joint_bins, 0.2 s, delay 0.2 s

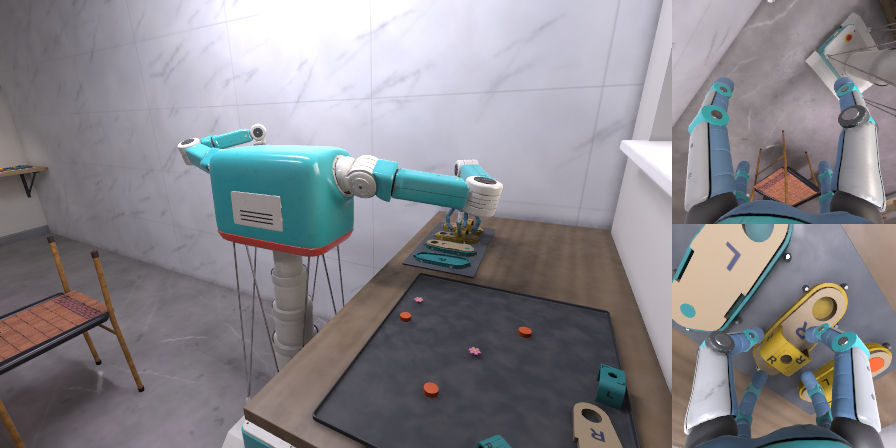R joints 24 78 -19 103 81 -95 25, 401 -490 56, 0 0 -100, 100 -3 0, 63, tips 0 -38 123, 38 0 123, 0 38 123, -38 0 123. L joints 46 89 -25 126 -77 101 -39, 341 376 187, 0 0 -100, 0 -100 0, 126, tips 0 73 123, 73 0 123, 0 -73 123, -73 0 123. Torso joints 406. Base. Camera -852 -707 509, 81 48 -33, 50 -87 -5

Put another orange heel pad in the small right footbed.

81 154 155 140 146 153 124 125 128 128 128 128 128 128 128 128 128 128 128 128 127 128 127 128 127 127 127 255 128 128 128 128 128 128 128 128 128 128 128 128 129 128 128 128
